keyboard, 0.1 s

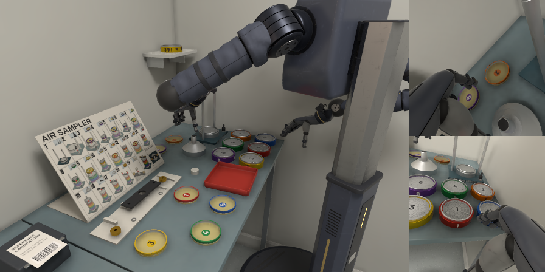R 392 485 1080, -36 92 -13, -59 -12 80, 96, tips 15 -12 123, 21 106 124, 4 106 125, -13 107 122, -28 104 102. L -84 442 1139, -1 100 1, 77 2 -64, 96, tips 15 11 123, 24 -104 125, 6 -105 125, -10 -40 66, -21 -39 59. Camera 572, 0 40 92, 100 1 0

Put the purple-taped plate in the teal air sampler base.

L> a23 f6 q1
